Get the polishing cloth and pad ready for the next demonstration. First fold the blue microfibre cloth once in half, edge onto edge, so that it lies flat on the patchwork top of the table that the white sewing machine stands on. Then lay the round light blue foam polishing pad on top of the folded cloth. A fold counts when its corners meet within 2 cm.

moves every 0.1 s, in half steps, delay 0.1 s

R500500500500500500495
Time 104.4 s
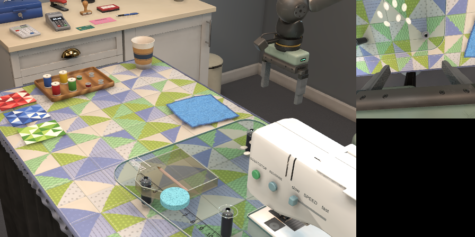C529 R568642527500600500444500583110e652564554

R492504511
R482510527500502500490
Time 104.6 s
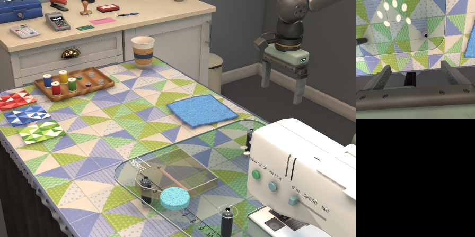C529 R568642527500600500444500583105e652564554

R468518548
R456526564500502500489
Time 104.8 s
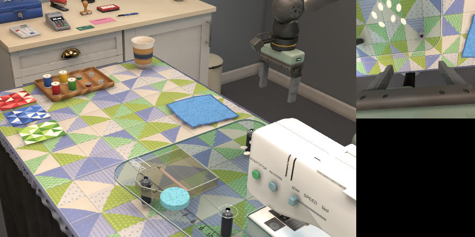C529 R565644531500600500445500583096e651564554

R447530577500504500500
R445532582500504500490
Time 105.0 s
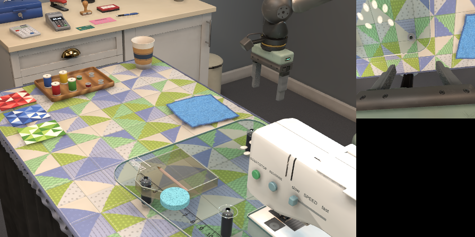C529 R560647539500600500445500584085e647565554

R442532586500504500500
R440532586500504500490
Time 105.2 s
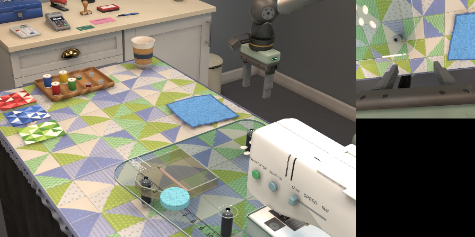C529 R554651548500600500447500585075e642567555

R442534586500504502500
R442534586502504502489
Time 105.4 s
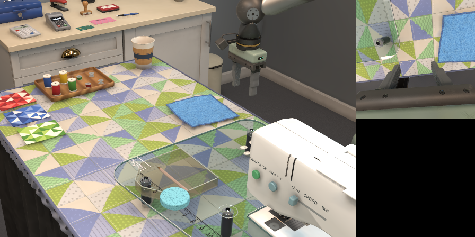C529 R547654558501600500448501585065e635569557

R442532586502504500500
R442534586500504500490
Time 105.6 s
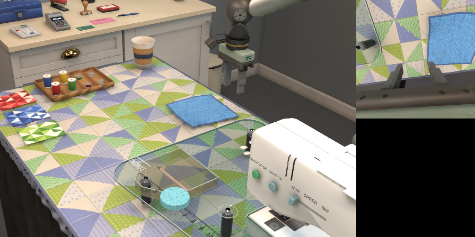C529 R541658567500600500449500586054e629572559

R442534586500504502500
R442532584500504502491
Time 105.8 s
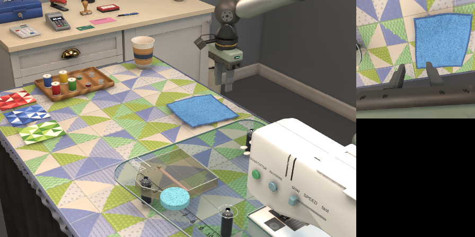C529 R534662577501600500451501587044e621576562

R442534584500504500500
R444540584502504500497
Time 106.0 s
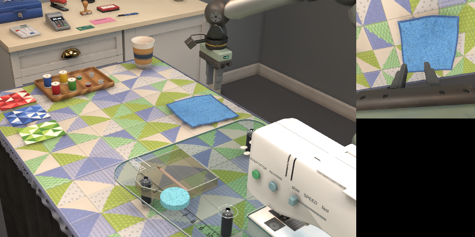C529 R528665586500600499452501588035e614580565

R447544579
R453546570
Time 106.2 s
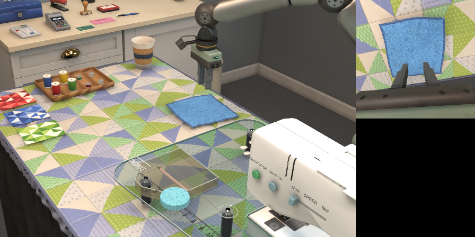C529 R522670596501600500453500588032e607587570

R463542553
R474534536
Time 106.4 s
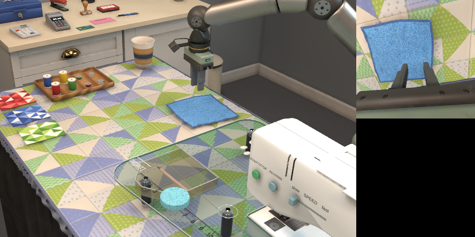C529 R517675603501600500453500588032e601593574

R487518520500502502500
R495506507
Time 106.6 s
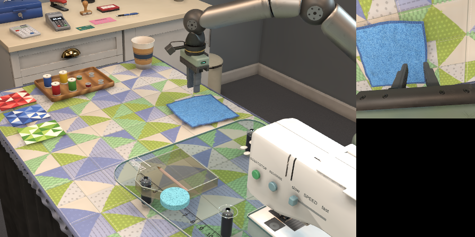C529 R514678606500600500453500588032e598598577

hold
hold
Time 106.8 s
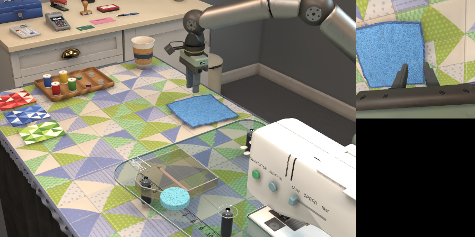C529 R514678607500600500454500589032e597599577

R500504500
R498520502
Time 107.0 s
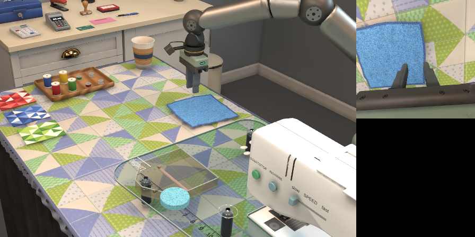C529 R514679607500600500454500589032e597599577

R493536503500498500500
R493544505
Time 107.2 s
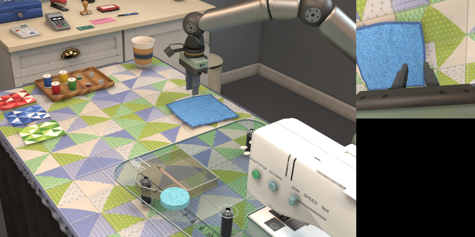C529 R514682607500600500454500589032e597599577

R495542505
R498534502
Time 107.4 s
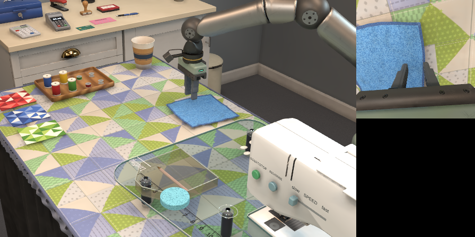C529 R513686607500600500453500588032e595602578

R500524500
R500514500
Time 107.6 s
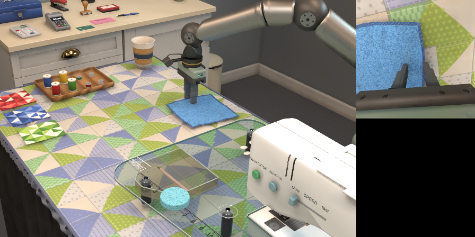C529 R513690607500600500453500588032e594603578

hold
hold
R500504498500500498490
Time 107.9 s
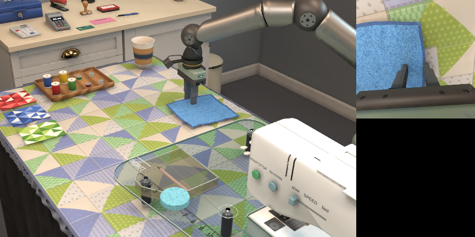C529 R513690607500600500453500588032e594603578

R502504498500500498490
R503504496500500500490
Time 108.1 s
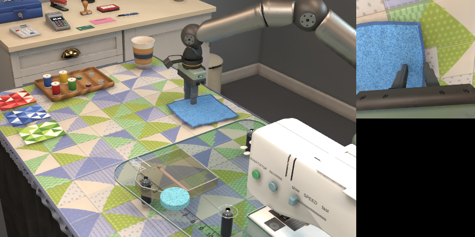C529 R513690607500600500453500588027e594604578

R503504496500500500490
R503504496500500500491
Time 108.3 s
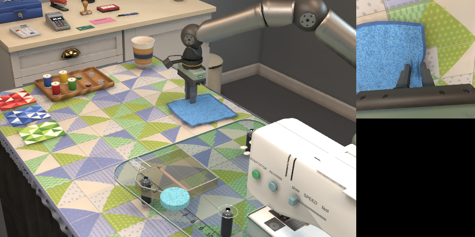C529 R513690607500600500453500588017e594603578

R503504496498500500494
R503504494
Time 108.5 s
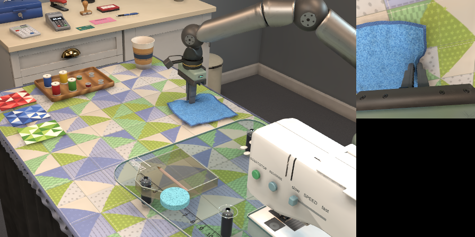C529 R513690607500600501453499588006e594603578

R503504494500500498495
R503502494
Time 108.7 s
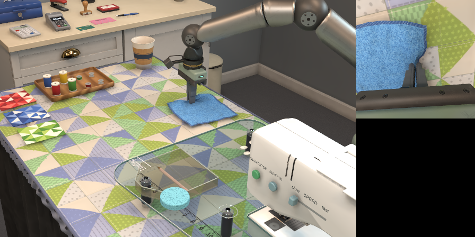C529 R513690607499600500453500588003e594603578

R501502494
hold
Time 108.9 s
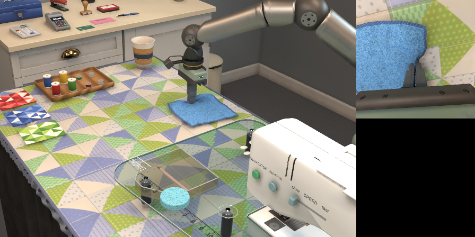C529 R514690606500600501453500588002e594602578

hold
hold
R503482496
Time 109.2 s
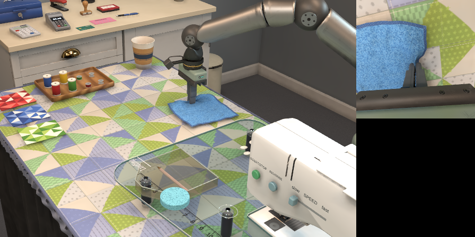C529 R514690606500600501453500588002e594602577

R505460491
R509442481502500502500
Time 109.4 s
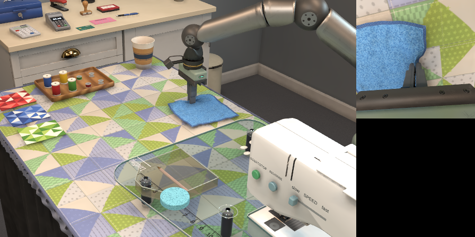C529 R514689606500600500453500588002e595602577

R515436470504500503500
R523442457506500503500
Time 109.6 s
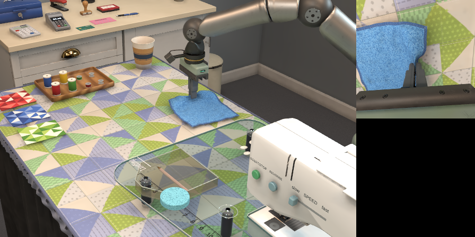C529 R515683604500600501453499588002e597598576

R528456448508500503500
R532474440512502504500
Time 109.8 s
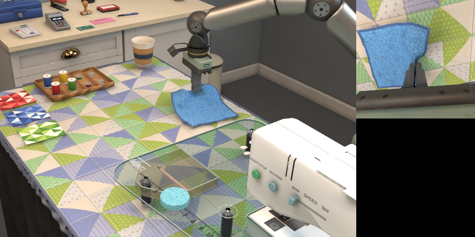C529 R517676599498600503453497588002e601593572

R532492436511502506500
R531516442513500506500
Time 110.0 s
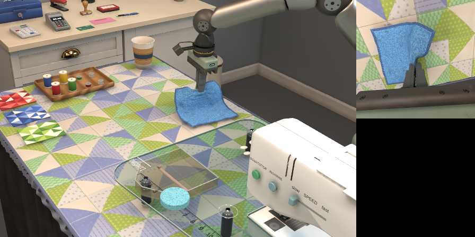C529 R521673593497600507454492588002e606587567

R526536453513500506500
R517548466509500505500
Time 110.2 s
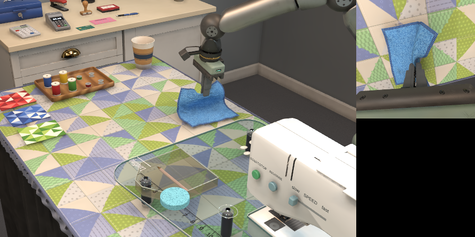C529 R524674586494599512454487588002e610583562

R511550481508500503500
R503544492506500503500
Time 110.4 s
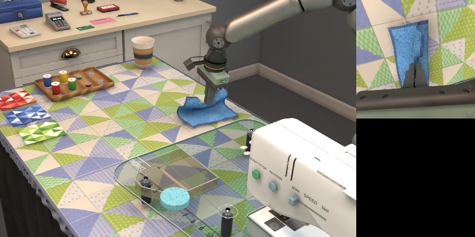C529 R526680582492598515454483587002e611582559

R498536498504500503500
R500522500
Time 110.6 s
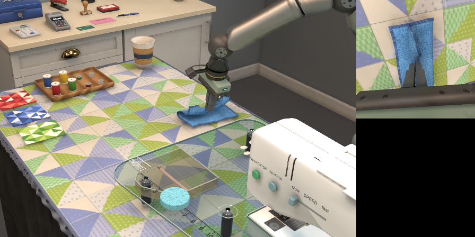C529 R527685581491598518455480587002e610583557

hold
hold
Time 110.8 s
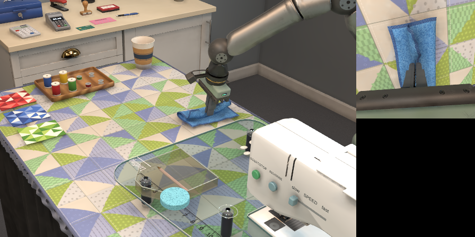C529 R527687581490598518455479587002e609584557

hold
hold
R505498491500500500524
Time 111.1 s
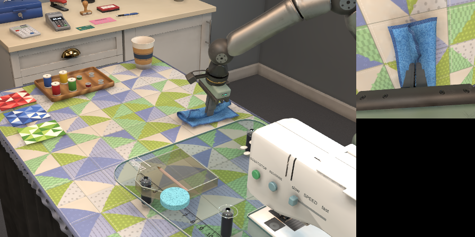C529 R527687581490598518455479587002e609584557

R512496478
R518492464
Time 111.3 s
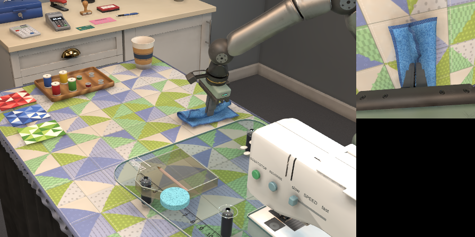C529 R527687580490598518455479587014e610584556

R523482457498500500503
R521456459492500497500
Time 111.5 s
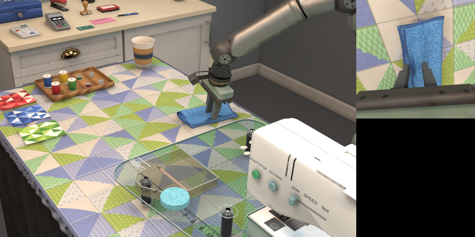C529 R529686577490598518455479587026e612582555

R516432464489500494500
R503426456487500492500
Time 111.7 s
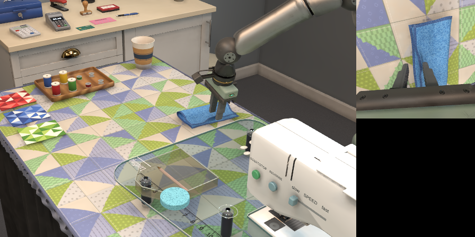C529 R532682572491598516454482587029e615580554

R493430442485500492500
R486442435485498492500
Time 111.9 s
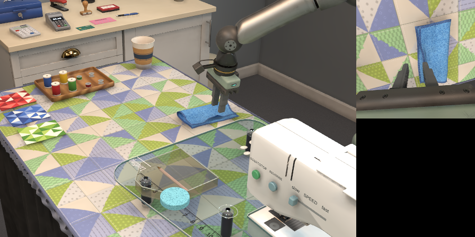C529 R532673567494599511454487588029e618578554

R483454439487498492500
R485468451491500495500
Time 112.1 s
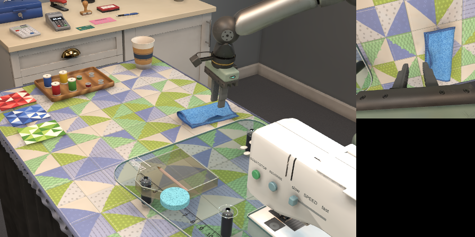C529 R531667560497600505453494588029e618578554

R491480466492500497500
R496488485
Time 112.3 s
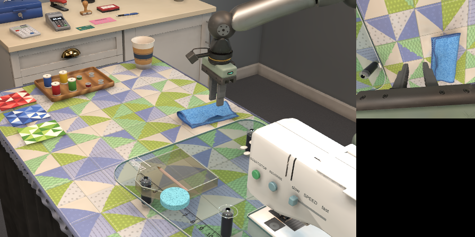C529 R529663555499600502453497588029e616579553

hold
hold
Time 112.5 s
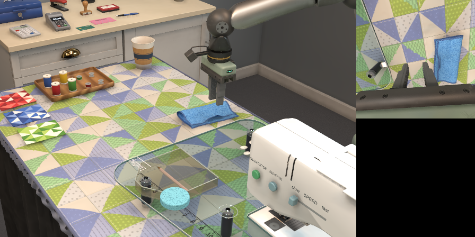C529 R529661552500600500453500588029e616579553

hold
R495494481497500504504
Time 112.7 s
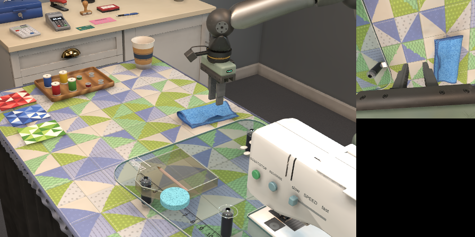C529 R529661552500600500453500588029e616579553

R488486458495498507510
R482480434494498511500
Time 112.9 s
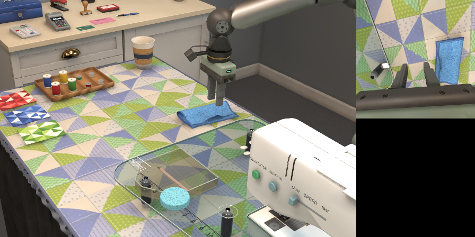C529 R528660549498600499453500588039e616579553

R477478415492498515507
R475482403491496517500
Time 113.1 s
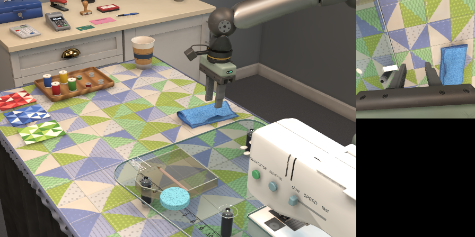C529 R525658541493600496452500588046e617579551

R474486397492496515507
R472494394492498513500
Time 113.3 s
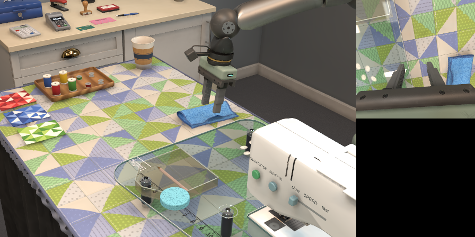C529 R523656530487599493451500587053e618579549

R474500395492498513507
R474502395492498511500
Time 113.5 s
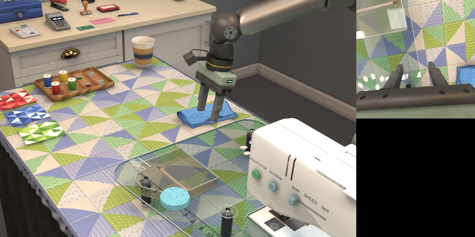C529 R519656519483598490450500587060e617580545

R474502395492498511508
R474504395494498511500
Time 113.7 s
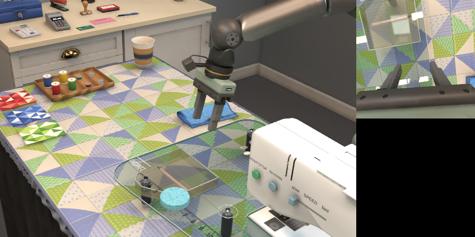C529 R517656507479597487449501586068e615582541

R474502395494498511507
R474502395492498511500
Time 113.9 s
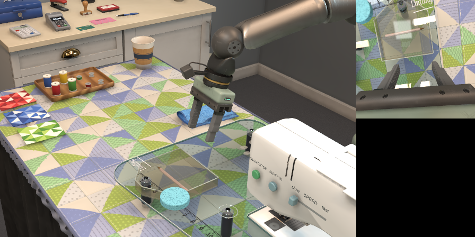C529 R514656495475596485449500586075e613585537

R474502395492498511507
R474502395494498513500
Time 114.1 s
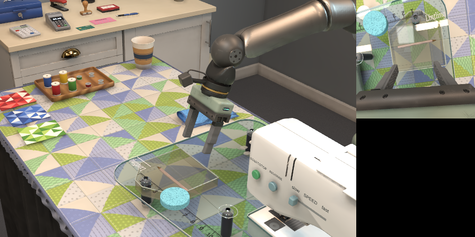C529 R511656483471594482448501585082e610588532

R474502397494498513507
R477502403494498511500
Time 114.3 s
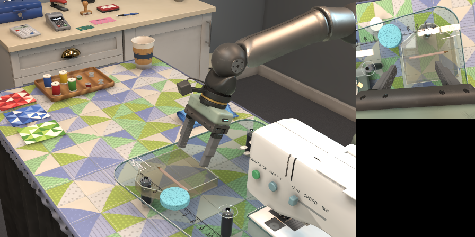C529 R508657471467592480447500585089e608593526

R479502416495498509500
R482502434495498507500
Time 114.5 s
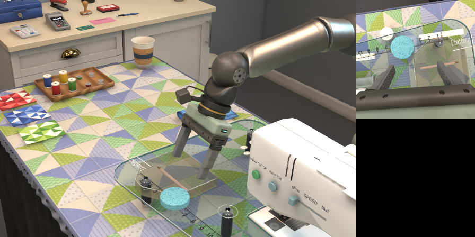C529 R506657461464590478447500585089e606599521

R489500456
R495500479498500502500
